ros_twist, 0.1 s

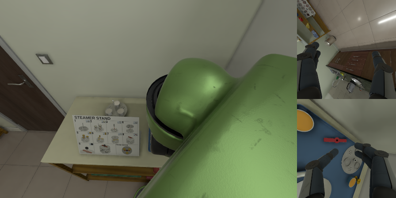R 281 -740 140, -5 -64 -76, -38 -70 61, 40, tips 0 -29 146, 12 28 147, -12 28 147. L 531 582 230, 50 31 -81, -87 19 -46, 126, tips 0 75 145, 12 -74 147, -12 -74 147. Base. Head -60 49. Camera 72 -68 932, 33 -57 -75, -87 -50 0

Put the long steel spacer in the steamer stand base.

right_twist: {linear: {x: -0.063, y: 0.045, z: -0.046}, angular: {x: 0.40, y: -0.32, z: -0.98}}
right_gripper: {position: 0.040}
right_thumb: {thumb_x: 0.000, thumb_y: 0.000, thumb_z: 0.000}
right_index: {index_x: 0.000, index_y: 0.000, index_z: 0.000}
right_middle: {middle_x: 0.000, middle_y: 0.000, middle_z: 0.000}
left_twist: {linear: {x: -0.001, y: -0.003, z: 0.002}, angular: {x: 0.00, y: 0.00, z: 0.00}}
left_gripper: {position: 0.126}
left_thumb: {thumb_x: 0.000, thumb_y: 0.000, thumb_z: 0.000}
left_index: {index_x: 0.000, index_y: 0.000, index_z: 0.000}
left_middle: {middle_x: 0.000, middle_y: 0.000, middle_z: 0.000}
cmd_vel: {linear: {x: 0.000, y: 0.000}, angular: {z: 0.00}}
head: {pan: 0.00, tilt: 0.00}
